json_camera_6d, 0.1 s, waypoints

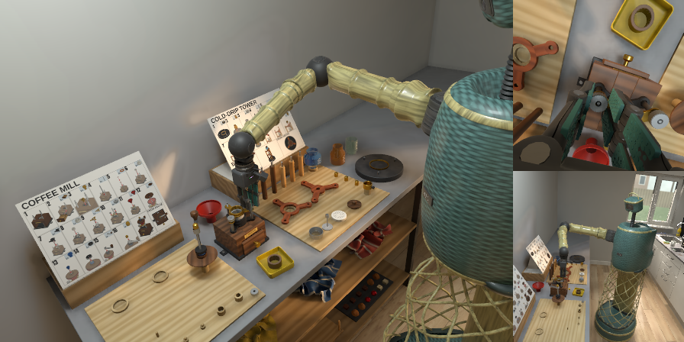R -24 110 1352, 11 84 53, -72 43 -54, 23. Base. Camera 968, -11 -85 -52
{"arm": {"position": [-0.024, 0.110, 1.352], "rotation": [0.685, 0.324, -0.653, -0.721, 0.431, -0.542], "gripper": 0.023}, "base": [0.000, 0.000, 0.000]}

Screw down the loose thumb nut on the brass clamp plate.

{"arm": {"position": [-0.024, 0.110, 1.353], "rotation": [0.299, 0.480, -0.825, -0.948, 0.249, -0.199], "gripper": 0.020}, "base": [0.000, 0.000, 0.000]}
